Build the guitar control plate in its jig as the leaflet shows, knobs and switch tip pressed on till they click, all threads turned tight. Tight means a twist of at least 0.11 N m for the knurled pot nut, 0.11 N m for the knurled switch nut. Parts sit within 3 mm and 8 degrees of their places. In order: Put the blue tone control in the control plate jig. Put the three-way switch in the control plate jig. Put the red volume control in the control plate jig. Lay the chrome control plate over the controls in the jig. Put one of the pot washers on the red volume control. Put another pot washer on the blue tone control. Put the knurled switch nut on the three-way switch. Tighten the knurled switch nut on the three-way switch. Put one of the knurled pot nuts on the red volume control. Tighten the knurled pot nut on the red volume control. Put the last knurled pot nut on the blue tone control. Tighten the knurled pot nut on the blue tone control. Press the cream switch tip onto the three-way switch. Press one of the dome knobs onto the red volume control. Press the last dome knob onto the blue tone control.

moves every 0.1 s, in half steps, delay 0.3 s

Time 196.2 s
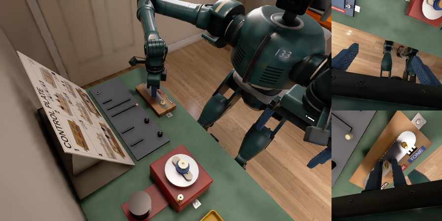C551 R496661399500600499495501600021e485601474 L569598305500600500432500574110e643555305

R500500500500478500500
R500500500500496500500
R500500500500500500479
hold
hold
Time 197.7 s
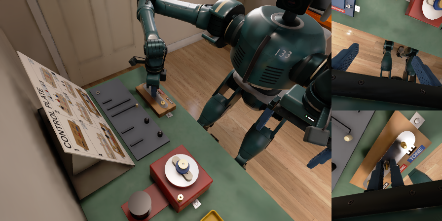C551 R495662399500600500517500599015e485601474 L569598305500600500432500574110e643555305

R500500500500606500500
R500500500500606500500
R500500500500606500500e500496500
R502500499500608500500
R502500499500606500500
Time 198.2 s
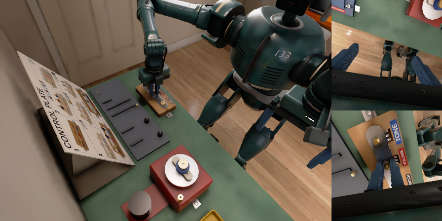C551 R495662399500600500591500541015e485601474 L569598305500600500432500574110e643556305

R500500500500604500500
R500500500500606500500e500498500
R500500500500608500500
R500500500501608502500
R500500500501606502500e500494500
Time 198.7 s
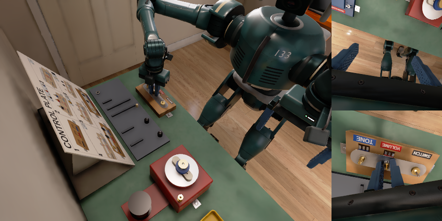C551 R495662399501600500585499447015e485601474 L569598305500600500432500574110e643556305

R502500499500606500500
R502500499498606501500
R499500498498606501500
R499500498500606500500
R500500500500608500500e500492500
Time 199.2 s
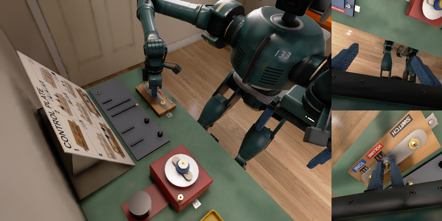C551 R496662399501600500502500400015e485600474 L569598305500600500432500574110e643556305

R500500500500600500500
R500500500500562500500
R500500500500522500500
hold
hold
